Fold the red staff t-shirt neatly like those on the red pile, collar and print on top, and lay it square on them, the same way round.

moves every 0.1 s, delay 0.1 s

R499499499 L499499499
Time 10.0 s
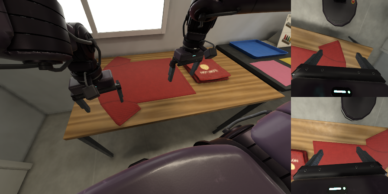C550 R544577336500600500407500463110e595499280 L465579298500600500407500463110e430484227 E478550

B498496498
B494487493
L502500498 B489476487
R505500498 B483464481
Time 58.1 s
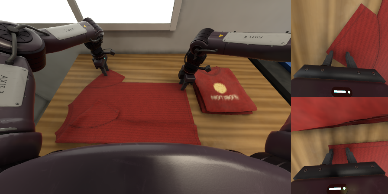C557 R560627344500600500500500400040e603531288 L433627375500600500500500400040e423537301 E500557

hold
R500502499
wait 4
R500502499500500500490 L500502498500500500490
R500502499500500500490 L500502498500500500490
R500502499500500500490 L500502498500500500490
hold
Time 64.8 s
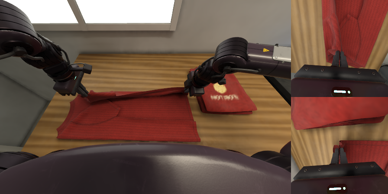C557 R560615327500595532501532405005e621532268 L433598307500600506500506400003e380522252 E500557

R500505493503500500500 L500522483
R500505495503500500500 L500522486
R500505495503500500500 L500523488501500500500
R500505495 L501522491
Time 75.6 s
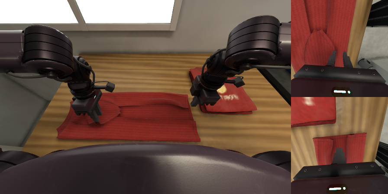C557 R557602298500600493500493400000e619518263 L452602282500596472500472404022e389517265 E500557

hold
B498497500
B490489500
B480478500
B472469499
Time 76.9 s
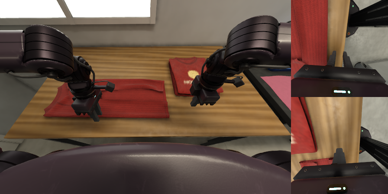C557 R556602298499600494500494400000e617518264 L451602283500596472500472404022e388517267 E500557

hold
hold
L502498496501500500500
hold
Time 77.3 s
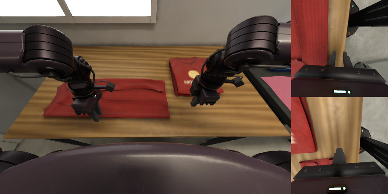C557 R557602298500600493500493400000e619518262 L452603282500596472500472404022e390517265 E500557

hold
hold
hold
hold
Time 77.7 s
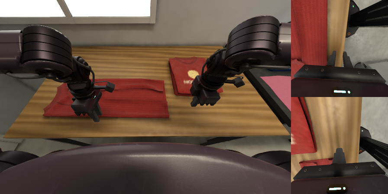C557 R557602298500600493500493400000e618518263 L452602282500596473500473404022e389517265 E500557

R498499499500497500540 L503499506501497501522
R497500499501494500540 L507499514502494502500
R496500500501492501540 L510500520502493502500
R495500500500491501540 L512500523503492502500
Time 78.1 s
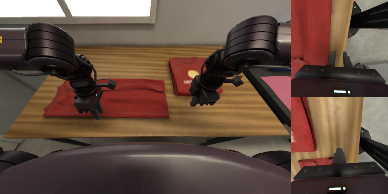C557 R556602298500600494505494400002e618518264 L453602285500597474505474404022e391516268 E500557

R493500500500490501528 L514500526504490502500
R492501500501488501500 L515500528504488502500
R492501500501487500500 L517500530504487503500
R491500500501486500500 L518500532504486503500e525494519
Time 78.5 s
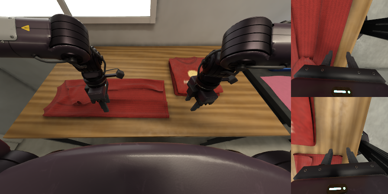C557 R553603298500600494521494402044e616517265 L459602297500598478520479404044e397514275 E500557

R491501500501485501500 L520500533504486502500e525495518
R490501499501485501500 L521500534504485502500
R490501500501485501500 L521500534505484502500
R489502500501484501500e491494507 L522500533505484502500
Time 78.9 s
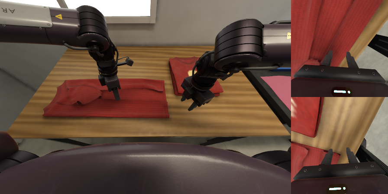C557 R549603298500600496542496409044e613515268 L468603313500599484542485411044e408512283 E500557

R489501500501484501500e490493507 L523499532504484502500
R489501500501484501500e491495508 L523500530504484502500
R489502501501484501500e491496508 L523500528504484502500
R489502500501484500500 L523500526504484501500
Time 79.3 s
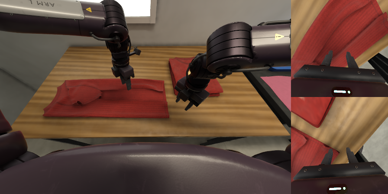C557 R545604299500600497564498423044e609513271 L479603327500599489564492423044e421513291 E500557

R489502499501484500500 L523500523504484501500e529499508
R489501499501485501500 L522500519504485501500e530497505
R490502499500486501500 L522500514503487500500
R491502500500487500500 L521501511502487500500
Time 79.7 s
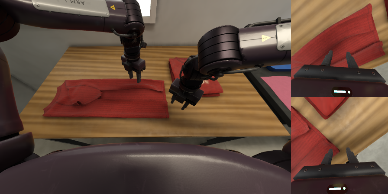C557 R540605299500600498581499441044e605511274 L489603338499600495581497441044e434513294 E500557

R490503500501487500500 L521502508502487500500
R489504500501487501500 L522503505502487500500
R489504499501487501500 L523505504502487500500
R490505499501488500500 L524506504501487500500
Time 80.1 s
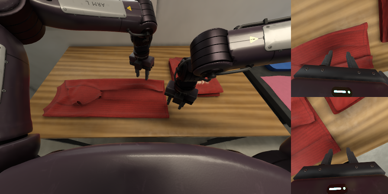C557 R536607299500600499591500459044e602510277 L499604342500600497591499459044e442516297 E500557

R489506500500488500500 L525508503501487500500
R489507500500487500500e487498509 L525509503501488500500
R490507499501487500500e487498508 L524510503501488500500
R490507499501488500500e489500508 L524510502501488500500
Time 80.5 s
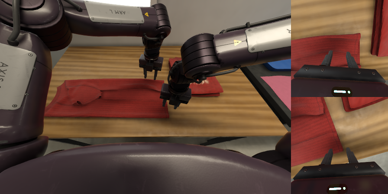C557 R531610299500600499597500478044e596510281 L510608344500600498597500477044e453521300 E500557

R490507499500490500500e489501509 L522510501501489500500
R491506499500491500500 L520509501501491500500
R492505499501491500500 L517508501501492500500
R493505499501493500500 L514507500501493500500
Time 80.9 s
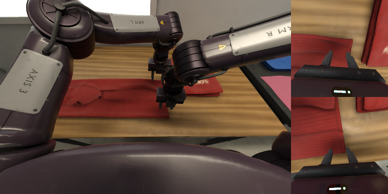C557 R527613299500600499600500494044e591509284 L521613346500600499600500494044e464527300 E500557

L508503499
R498500499500499500500
hold
hold
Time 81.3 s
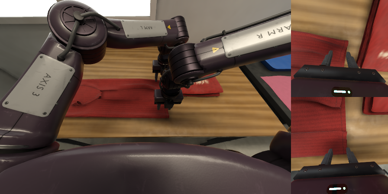C557 R525615300500600500600500501044e589510285 L525615346499600500600501501044e468529299 E500557

hold
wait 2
L498499499
hold
hold
